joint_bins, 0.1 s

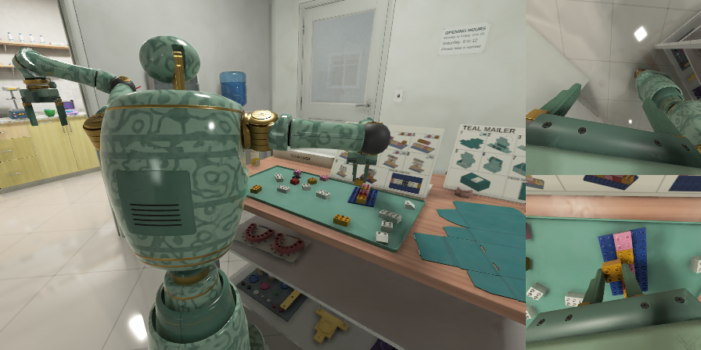R joints 120 101 -112 91 -126 104 -19, 346 -624 72, 0 1 -100, -38 -92 -1, 30. L joints 124 12 63 99 13 136 8, 252 580 335, 0 0 -100, 0 -100 0, 110. Torso joints 245. Base. Camera -642 -295 453, 94 7 -34, 7 -100 -2

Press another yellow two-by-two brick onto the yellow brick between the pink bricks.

127 128 128 122 130 125 126 0 128 128 128 128 128 128 128 255 128 128 128 128
